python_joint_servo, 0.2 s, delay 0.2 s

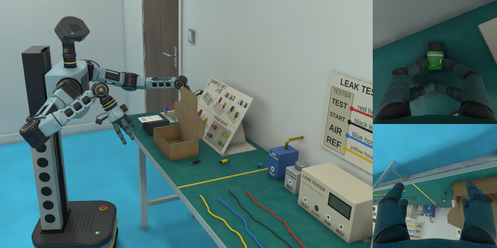R joints -47 61 73 140 77 -93 -70, 362 -422 168, 51 -9 -86, 3 100 -9, 112, tips 19 -66 131, 19 66 131, -19 66 131, -19 -66 131. L joints 64 24 -50 51 47 -69 105, 712 252 9, 47 -3 -88, -6 -100 0, 26, tips 19 21 131, 19 -21 134, -19 -7 108, -19 7 108. Torso joints 580. Base. Camera 504 -2026 831, 6 93 -36, 100 -6 1
right.servo_j([-0.816, 1.067, 1.277, 2.445, 1.340, -1.617, -1.213])
right.gripper.move(0.112)
right.move_thumb(0.019, -0.066, 0.131)
right.move_index(0.019, 0.066, 0.131)
right.move_middle(-0.019, 0.066, 0.131)
right.move_ring(-0.019, -0.066, 0.131)
left.servo_j([1.119, 0.417, -0.870, 0.899, 0.815, -1.197, 1.832])
left.gripper.move(0.026)
left.move_thumb(0.019, 0.021, 0.131)
left.move_index(0.019, -0.021, 0.134)
left.move_middle(-0.019, -0.007, 0.108)
left.move_ring(-0.019, 0.007, 0.108)
torso.move(0.580)
base.move(0.000, 0.000, 0.000)

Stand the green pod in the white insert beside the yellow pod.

right.servo_j([-0.816, 1.066, 1.278, 2.445, 1.341, -1.617, -1.214])
left.servo_j([1.142, 0.437, -0.870, 0.952, 0.817, -1.253, 1.813])
left.gripper.move(0.011)
left.move_thumb(0.019, 0.012, 0.127)
left.move_index(0.019, -0.010, 0.132)
left.move_middle(-0.019, -0.005, 0.107)
left.move_ring(-0.019, 0.005, 0.107)
